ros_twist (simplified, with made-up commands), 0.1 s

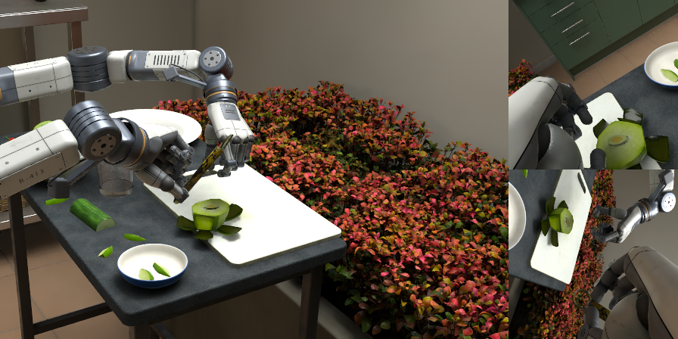R 576 -12 205, 69 24 -68, -34 94 0, 0, tips 18 35 106, 19 55 108, 7 45 62, -10 43 56, -22 42 51. L 551 251 109, -9 -24 -97, -64 76 -13, 18, tips 17 -23 107, 17 -68 108, 6 -44 74, -10 -40 66, -21 -39 59. Camera 863 -1000 722, -17 89 -42, 98 21 5

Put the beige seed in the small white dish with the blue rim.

right_twist: {linear: {x: 0.000, y: 0.000, z: 0.000}, angular: {x: 0.00, y: 0.00, z: 0.00}}
right_gripper: {position: 0.000}
right_thumb: {thumb_x: 0.000, thumb_y: 0.000, thumb_z: 0.000}
right_index: {index_x: 0.000, index_y: 0.000, index_z: 0.000}
right_middle: {middle_x: 0.000, middle_y: 0.000, middle_z: 0.000}
right_ring: {ring_x: 0.000, ring_y: 0.000, ring_z: 0.000}
right_little: {little_x: 0.000, little_y: 0.000, little_z: 0.000}
left_twist: {linear: {x: 0.013, y: -0.025, z: -0.023}, angular: {x: 0.56, y: -0.31, z: -0.83}}
left_gripper: {position: 0.005}
left_thumb: {thumb_x: 0.000, thumb_y: 0.000, thumb_z: 0.000}
left_index: {index_x: -0.002, index_y: -0.018, index_z: 0.004}
left_middle: {middle_x: 0.000, middle_y: 0.000, middle_z: 0.000}
left_ring: {ring_x: 0.000, ring_y: 0.000, ring_z: 0.000}
left_little: {little_x: 0.000, little_y: 0.000, little_z: 0.000}
